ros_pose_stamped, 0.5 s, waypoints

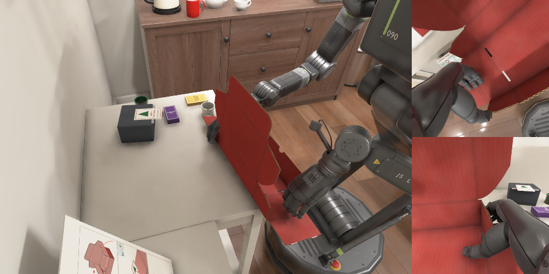R 496 -89 817, 41 60 -69, 91 -23 35, 78, tips 23 2 125, 21 95 126, 4 95 125, -13 95 122, -25 95 107. L 367 164 804, -20 -6 -98, -97 -10 21, 58, tips 11 -5 124, 21 -78 125, 4 -78 125, -12 -78 121, -28 -81 109. Base. Camera 736 518 1444, -20 -71 -68, -96 27 0
right_pose: {position: {x: 0.4956, y: -0.0894, z: 0.8168}, orientation: {x: -0.682, y: -0.615, z: -0.384, w: 0.091}}
right_gripper: {position: 0.0780}
right_thumb: {thumb_x: 0.0230, thumb_y: 0.0018, thumb_z: 0.1250}
right_index: {index_x: 0.0212, index_y: 0.0946, index_z: 0.1255}
right_middle: {middle_x: 0.0039, middle_y: 0.0949, middle_z: 0.1254}
right_ring: {ring_x: -0.0125, ring_y: 0.0951, ring_z: 0.1220}
right_little: {little_x: -0.0249, little_y: 0.0948, little_z: 0.1069}
left_pose: {position: {x: 0.3665, y: 0.1645, z: 0.8038}, orientation: {x: 0.739, y: -0.665, z: -0.057, w: 0.090}}
left_gripper: {position: 0.0577}
left_thumb: {thumb_x: 0.0115, thumb_y: -0.0052, thumb_z: 0.1238}
left_index: {index_x: 0.0208, index_y: -0.0778, index_z: 0.1253}
left_middle: {middle_x: 0.0044, middle_y: -0.0778, middle_z: 0.1251}
left_ring: {ring_x: -0.0123, ring_y: -0.0782, ring_z: 0.1214}
left_little: {little_x: -0.0277, little_y: -0.0807, little_z: 0.1092}
base: {forward: 0.0000, left: 0.0000, turn_left: 0.000}

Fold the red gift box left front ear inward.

right_pose: {position: {x: 0.4958, y: -0.0890, z: 0.8034}, orientation: {x: -0.685, y: -0.616, z: -0.379, w: 0.087}}
right_gripper: {position: 0.0856}
right_thumb: {thumb_x: 0.0040, thumb_y: -0.0060, thumb_z: 0.1224}
right_index: {index_x: 0.0212, index_y: 0.0949, index_z: 0.1255}
right_middle: {middle_x: 0.0039, middle_y: 0.0952, middle_z: 0.1254}
right_ring: {ring_x: -0.0126, ring_y: 0.0952, ring_z: 0.1220}
right_little: {little_x: -0.0301, little_y: 0.0986, little_z: 0.1050}
left_pose: {position: {x: 0.3710, y: 0.1643, z: 0.7986}, orientation: {x: 0.740, y: -0.665, z: -0.052, w: 0.086}}
left_gripper: {position: 0.0366}
left_thumb: {thumb_x: 0.0198, thumb_y: -0.0297, thumb_z: 0.1231}
left_index: {index_x: 0.0207, index_y: -0.0781, index_z: 0.1253}
left_middle: {middle_x: 0.0044, middle_y: -0.0781, middle_z: 0.1251}
left_ring: {ring_x: -0.0130, ring_y: -0.0782, ring_z: 0.1214}
left_little: {little_x: -0.0277, little_y: -0.0805, little_z: 0.1093}
base: {forward: 0.0002, left: 0.0000, turn_left: 0.000}
